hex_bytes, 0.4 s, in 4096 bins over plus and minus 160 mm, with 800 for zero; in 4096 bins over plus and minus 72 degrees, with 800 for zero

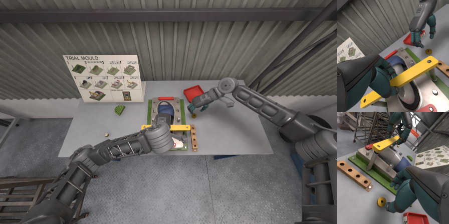R 170 594 309, 0 100 0, -99 0 -10, 44, tips 15 17 124, 24 76 125, 7 77 126, -10 40 66. L -14 540 188, 0 100 -1, 2 -1 -100, 22, tips 15 -27 124, 24 -64 126, 6 -65 125, -10 -42 56. Base. Head 0 63. Camera 673, 0 89 45, 100 0 0

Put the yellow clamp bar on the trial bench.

8008008008008008008968008008008008008008008008008008008007FF800751800800800EBE800800800800800800800800800800800800800800800800800
